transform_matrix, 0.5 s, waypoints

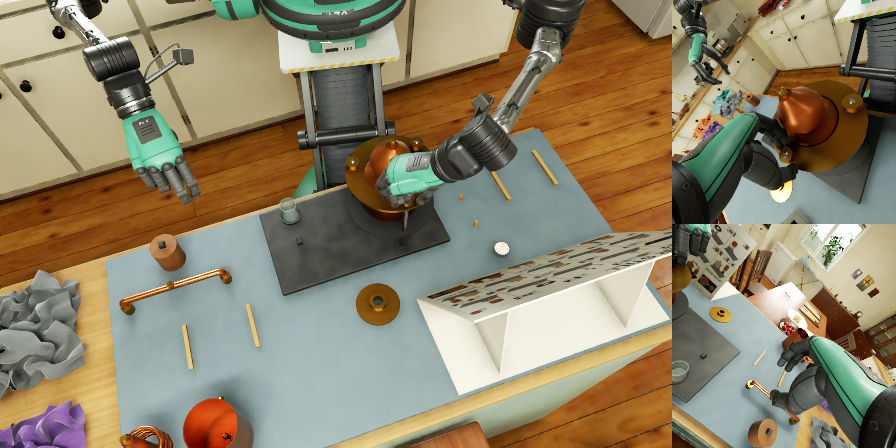R 477 -298 253, 14 5 -99, 92 37 14, 37, tips 15 21 124, 24 73 125, 6 72 125, -10 40 66, -21 39 59. L 512 79 191, 0 -1 -100, 40 92 -1, 30, tips 16 -24 124, 24 -70 125, 6 -69 125, -10 -41 62, -22 -40 55. Base. Camera 999 -45 929, -52 -1 -85, 9 99 -7
right matrix: -0.377 0.916 0.135 0.477 0.926 0.374 0.050 -0.298 -0.005 0.144 -0.990 0.253; gripper: 0.037; thumb: 0.015 0.021 0.124; index: 0.024 0.073 0.125; middle: 0.006 0.072 0.125; ring: -0.010 0.040 0.066; little: -0.021 0.039 0.059
left matrix: -0.918 0.396 0.003 0.512 0.396 0.918 -0.008 0.079 -0.006 -0.007 -1.000 0.191; gripper: 0.030; thumb: 0.016 -0.024 0.124; index: 0.024 -0.070 0.125; middle: 0.006 -0.069 0.125; ring: -0.010 -0.041 0.062; little: -0.022 -0.040 0.055
base: 0.000 0.000 0.000

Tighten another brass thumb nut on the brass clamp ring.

right matrix: -0.373 0.918 0.138 0.477 0.928 0.370 0.046 -0.298 -0.009 0.145 -0.989 0.254; index: 0.023 0.072 0.126; middle: 0.007 0.072 0.125; little: -0.021 0.040 0.059
left matrix: -0.909 -0.416 0.009 0.513 -0.416 0.909 0.000 0.080 -0.008 -0.004 -1.000 0.190; thumb: 0.015 -0.024 0.125; ring: -0.010 -0.040 0.065; little: -0.021 -0.039 0.059
